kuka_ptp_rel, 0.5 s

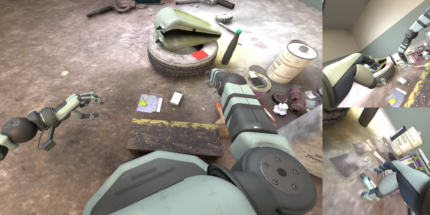R joints 81 30 4 34 30 -21 36, 527 -603 39, 2 0 -100, 11 -99 0, 67, tips 13 -1 105, 20 76 106, 5 80 105, -8 34 56. L joints 118 62 39 120 -18 -20 -74, 441 83 328, 1 -73 -68, -49 59 -64, 36, tips 13 -15 105, 20 -64 105, 5 -64 105, -9 -34 56. Torso joints 17. Camera 117 -26 737, 50 -20 -84, -37 -93 0

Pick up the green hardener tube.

R: PTP_REL {A1 -4.96, A2 -0.80, A3 -0.37, A4 -6.41, A5 -1.00, A6 -3.54, A7 1.98}
R: GRIP(46.8)
R: SET_thumb({thumb_x 0.0, thumb_y 10.0, thumb_z -0.4})
R: SET_index({index_x 0.0, index_y -5.5, index_z -1.0})
R: SET_middle({middle_x -0.1, middle_y -7.3, middle_z -0.4})
L: GRIP(36.1)
